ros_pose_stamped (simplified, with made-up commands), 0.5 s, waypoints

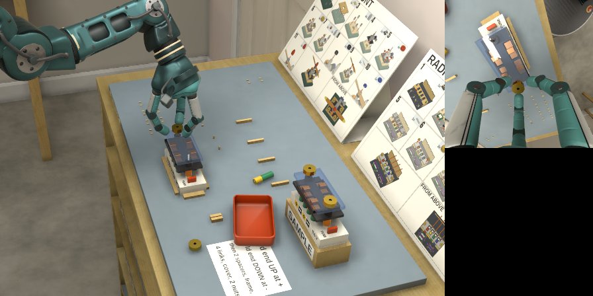R 545 -90 940, -1 1 -100, -14 99 1, 32, tips 0 -24 153, 21 12 153, -21 12 153. Base. Camera -174 -954 1737, 56 57 -61, 72 -69 2
pose: {position: {x: 0.5452, y: -0.0898, z: 0.9395}, orientation: {x: 0.071, y: -0.997, z: -0.007, w: 0.002}}
gripper: {position: 0.0319}
thumb: {thumb_x: 0.0000, thumb_y: -0.0245, thumb_z: 0.1529}
index: {index_x: 0.0210, index_y: 0.0121, index_z: 0.1527}
middle: {middle_x: -0.0209, middle_y: 0.0120, middle_z: 0.1527}
base: {forward: 0.0000, left: 0.0000, turn_left: 0.000}

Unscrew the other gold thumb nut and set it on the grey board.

pose: {position: {x: 0.5466, y: -0.0900, z: 0.9392}, orientation: {x: -0.401, y: -0.916, z: -0.003, w: -0.001}}
gripper: {position: 0.0318}
thumb: {thumb_x: 0.0000, thumb_y: -0.0247, thumb_z: 0.1530}
index: {index_x: 0.0209, index_y: 0.0127, index_z: 0.1526}
middle: {middle_x: -0.0210, middle_y: 0.0122, middle_z: 0.1526}
